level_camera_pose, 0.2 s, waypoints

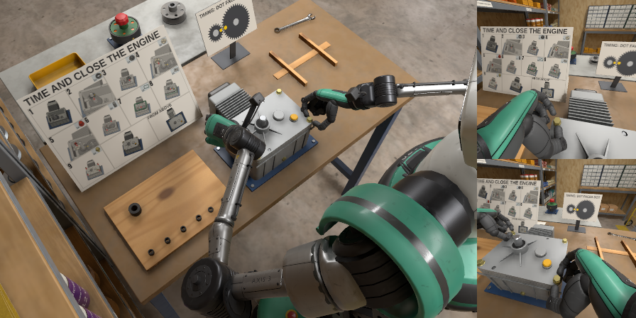R 199 925 654, -47 83 -32, -55 1 83, 11, tips 17 29 106, 17 66 108, 6 43 74, -10 40 66, -22 39 59. L -23 922 639, 23 82 53, 92 0 -39, 11, tips 18 -29 106, 17 -66 107, 7 -43 74, -10 -40 66, -21 -39 59. Base. Camera 1926, 0 87 50, 100 0 0
R550731413453583468445501583011t500500500i500500500m500500500r500500500l500500500 L494730410523582553592500461011t500500500i500500500m500500500r500500500l500500500 B500500500

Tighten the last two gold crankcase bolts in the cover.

R550731414464582455423501564012t501500501l501500499 L494731410505582557600500492011t499501500
